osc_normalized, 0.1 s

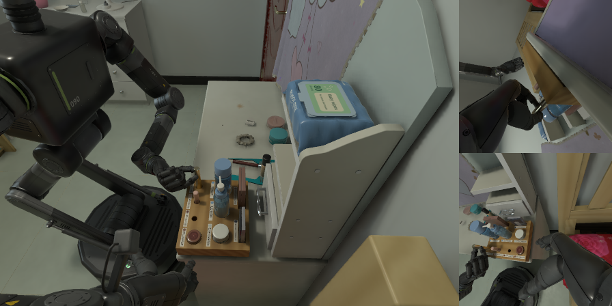R 446 -351 164, -41 67 -62, 87 7 -49, 96, tips 15 -12 123, 21 106 124, 4 106 125, -13 107 122, -28 104 102. L 419 -85 101, 91 15 39, -17 99 1, 4, tips 15 -34 124, 16 -61 125, 7 -44 66, -10 -42 58, -22 -41 53. Base. Camera 608 -510 639, -14 69 -71, 98 20 0

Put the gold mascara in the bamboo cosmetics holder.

[0.000, 0.000, 0.000, 0.000, 0.000, 0.000, -1.00, 0.000, 0.000, 0.000, 0.000, 0.000, 0.000, 0.000, 0.000, 0.000, 0.000, 0.000, 0.000, 0.000, 0.000, 0.000, 0.000, 0.000, 0.000, 0.000, 0.000, 0.000, 0.95, 0.000, 0.016, 0.003, -0.003, -0.016, 0.003, 0.000, 0.000, 0.000, 0.000, 0.000, 0.000, 0.000, 0.000, 0.000, 0.000, 0.000, 0.000]
